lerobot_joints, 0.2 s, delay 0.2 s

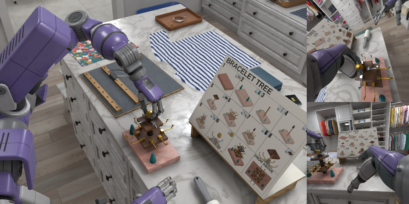R joints 19 64 9 120 -78 35 -172, 474 -220 1041, 19 74 -64, 91 11 41, 96, tips 15 -12 123, 21 106 124, 4 106 125, -13 107 122. L joints 142 46 -105 110 95 -53 23, 508 74 1091, 0 0 -100, -72 69 0, 17, tips 15 -30 124, 24 -62 125, 6 -62 125, -10 -43 56. Torso joints 428. Base. Camera 388 -826 1904, 11 76 -64, 99 -15 0
{"right_j1.pos": 18.9, "right_j2.pos": 64.0, "right_j3.pos": 9.3, "right_j4.pos": 120.1, "right_j5.pos": -77.6, "right_j6.pos": 34.9, "right_j7.pos": -172.3, "right_grip.pos": 100, "right_thumb_x.pos": 15.0, "right_thumb_y.pos": -12.1, "right_thumb_z.pos": 123.1, "right_index_x.pos": 21.1, "right_index_y.pos": 105.7, "right_index_z.pos": 124.2, "right_middle_x.pos": 4.0, "right_middle_y.pos": 106.4, "right_middle_z.pos": 125.3, "right_ring_x.pos": -12.5, "right_ring_y.pos": 106.7, "right_ring_z.pos": 121.6, "left_j1.pos": 142.2, "left_j2.pos": 45.8, "left_j3.pos": -105.1, "left_j4.pos": 110.4, "left_j5.pos": 94.6, "left_j6.pos": -53.1, "left_j7.pos": 22.9, "left_grip.pos": 17, "left_thumb_x.pos": 15.5, "left_thumb_y.pos": -30.4, "left_thumb_z.pos": 124.1, "left_index_x.pos": 24.0, "left_index_y.pos": -61.9, "left_index_z.pos": 125.2, "left_middle_x.pos": 6.2, "left_middle_y.pos": -62.0, "left_middle_z.pos": 124.9, "left_ring_x.pos": -10.1, "left_ring_y.pos": -43.2, "left_ring_z.pos": 55.7, "t1.pos": 428.4, "forward.pos": 0.0, "left.pos": 0.0, "turn_left.pos": 0.0}

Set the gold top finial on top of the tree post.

{"right_j1.pos": 18.9, "right_j2.pos": 64.1, "right_j3.pos": 9.5, "right_j4.pos": 120.2, "right_j5.pos": -77.5, "right_j6.pos": 34.9, "right_j7.pos": -172.2, "right_grip.pos": 100, "right_thumb_x.pos": 14.9, "right_thumb_y.pos": -12.0, "right_thumb_z.pos": 123.1, "right_index_x.pos": 21.1, "right_index_y.pos": 105.6, "right_index_z.pos": 124.3, "right_middle_x.pos": 3.9, "right_middle_y.pos": 106.3, "right_middle_z.pos": 125.3, "right_ring_x.pos": -12.6, "right_ring_y.pos": 106.7, "right_ring_z.pos": 121.6, "left_j1.pos": 130.7, "left_j2.pos": 41.5, "left_j3.pos": -93.8, "left_j4.pos": 90.8, "left_j5.pos": 124.6, "left_j6.pos": -66.7, "left_j7.pos": -41.2, "left_grip.pos": 2, "left_thumb_x.pos": 16.5, "left_thumb_y.pos": -51.6, "left_thumb_z.pos": 117.0, "left_index_x.pos": 21.8, "left_index_y.pos": -50.4, "left_index_z.pos": 121.4, "left_middle_x.pos": 5.9, "left_middle_y.pos": -52.1, "left_middle_z.pos": 120.8, "left_ring_x.pos": -10.1, "left_ring_y.pos": -43.2, "left_ring_z.pos": 55.7, "t1.pos": 427.6, "forward.pos": 0.0, "left.pos": -0.1, "turn_left.pos": 0.0}
